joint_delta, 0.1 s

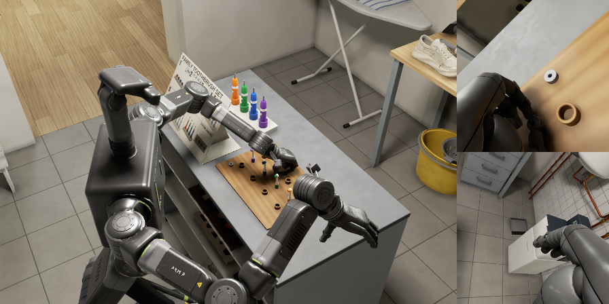R joints 93 44 -65 91 -114 90 -139, 560 -235 389, 0 0 -100, 100 0 0, 96, tips 15 -12 123, 21 106 124, 4 106 125, -13 107 122, -28 104 102. L joints 51 59 -77 93 30 -55 75, 502 372 7, 0 0 -100, -93 -37 0, 6, tips 18 -31 106, 19 -60 108, 7 -44 73, -10 -40 65, -21 -39 58. Torso joints 386. Base. Camera 255 -985 1398, 1 73 -68, 100 -4 -3

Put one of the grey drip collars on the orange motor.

R502500501501501502500500 L531519485524523487495497t500499499i500503498m500500497r500500497l500500498 T499 B500500500
